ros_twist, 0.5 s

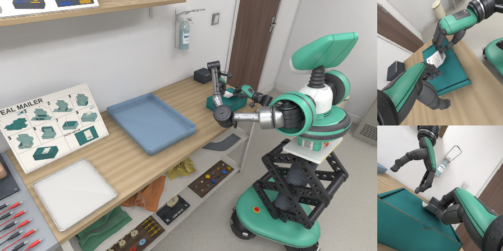R 526 -15 888, 75 -1 -66, 66 0 75, 0, tips 15 44 123, 21 55 124, 4 55 125, -12 50 120, -27 54 109. L 569 110 906, -3 18 -98, -13 98 18, 72, tips 15 -3 124, 21 -90 126, 4 -90 125, -13 -91 121, -28 -92 108. Base. Camera -244 1136 1643, 57 -55 -61, -66 -75 5

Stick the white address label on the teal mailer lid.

right_twist: {linear: {x: -0.002, y: -0.002, z: -0.001}, angular: {x: 0.00, y: 0.01, z: 0.00}}
right_gripper: {position: 0.000}
right_thumb: {thumb_x: 0.000, thumb_y: 0.000, thumb_z: 0.000}
right_index: {index_x: 0.000, index_y: 0.000, index_z: 0.000}
right_middle: {middle_x: 0.000, middle_y: 0.000, middle_z: 0.000}
right_ring: {ring_x: 0.000, ring_y: 0.000, ring_z: 0.000}
right_little: {little_x: 0.000, little_y: 0.000, little_z: 0.000}
left_twist: {linear: {x: 0.012, y: -0.149, z: -0.025}, angular: {x: -0.01, y: 0.00, z: -0.19}}
left_gripper: {position: 0.071}
left_thumb: {thumb_x: 0.000, thumb_y: 0.000, thumb_z: 0.000}
left_index: {index_x: 0.000, index_y: 0.000, index_z: 0.000}
left_middle: {middle_x: 0.000, middle_y: 0.000, middle_z: 0.000}
left_ring: {ring_x: 0.000, ring_y: 0.000, ring_z: 0.000}
left_little: {little_x: 0.000, little_y: 0.000, little_z: 0.000}
cmd_vel: {linear: {x: 0.000, y: 0.000}, angular: {z: 0.000}}
